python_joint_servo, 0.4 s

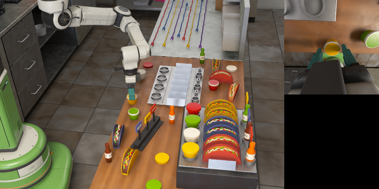R joints -44 74 106 117 -69 -84 -77, 657 -104 873, 0 0 -100, 0 -100 0, 61. Torso joints 458. Base. Camera 725 -1620 1917, -1 82 -57, 100 -2 -4
arm.servo_j([-0.764, 1.294, 1.848, 2.040, -1.198, -1.460, -1.337])
arm.gripper.move(0.061)
torso.move(0.458)
base.move(0.000, 0.000, 0.000)

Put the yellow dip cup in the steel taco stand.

arm.servo_j([-0.764, 1.269, 1.874, 2.021, -1.165, -1.443, -1.330])
